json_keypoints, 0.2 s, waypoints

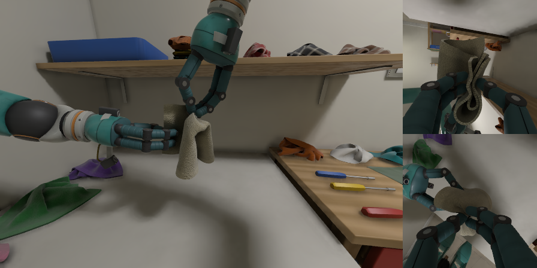R 473 26 1054, 7 30 -95, 57 -79 -21, 0, tips 0 -13 144, 12 1 145, -12 -1 145. L 473 87 995, 21 -96 -18, 98 22 -1, 13, tips 0 20 146, 12 -11 146, -12 -11 146. Base. Head 3 17. Camera 201 5 1085, 95 5 -30, 5 -100 0
{"right": {"points": [464.5, -9.9, 1168.5, 466.9, 34.1, 1056.5, 478.3, 18.2, 1052.3], "thumb": [0.0, -13.1, 144.2], "index": [11.5, 1.1, 145.0], "middle": [-11.5, -1.1, 144.9]}, "left": {"points": [448.1, 202.5, 1016.2, 489.7, 90.7, 994.9, 457.1, 83.5, 995.3], "thumb": [0.0, 19.6, 145.5], "index": [11.5, -11.1, 146.4], "middle": [-11.5, -10.7, 146.2]}, "base": [0.0, 0.0, 0.000], "head": [0.052, 0.300]}

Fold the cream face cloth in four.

{"right": {"points": [464.5, -10.0, 1168.6, 466.9, 34.1, 1056.6, 478.3, 18.2, 1052.4], "thumb": [0.0, 16.3, 126.2], "index": [11.5, -21.2, 130.9], "middle": [-11.5, -22.2, 131.2]}, "left": {"points": [449.3, 196.5, 1015.2, 490.9, 84.7, 993.9, 458.5, 77.5, 994.3], "thumb": [0.0, 19.5, 145.6], "index": [11.5, -10.9, 146.4], "middle": [-11.5, -10.5, 146.2]}, "head": [0.054, 0.301]}
